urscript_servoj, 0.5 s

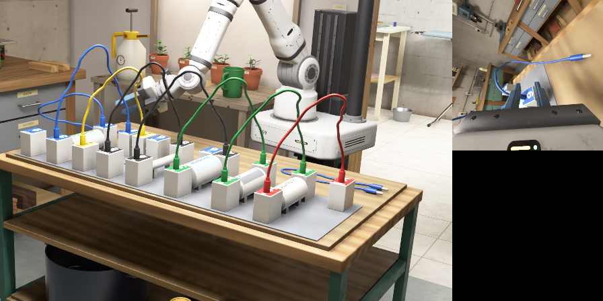R joints 6 34 119 -117 48 30, 636 -213 989, 54 -73 -43, -65 -3 -76, 28. Torso joints 512. Base. Camera 1876 1263 1424, -73 -63 -28, -66 75 6
servoj([0.1130, 0.5861, 2.0692, -2.0489, 0.8386, 0.5172])
rq_move(190)
set_torso([0.512])
set_base([0.000, 0.000, 0.0000])

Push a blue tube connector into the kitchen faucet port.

servoj([0.1072, 0.5946, 2.0223, -1.8536, 0.8650, 0.7185])
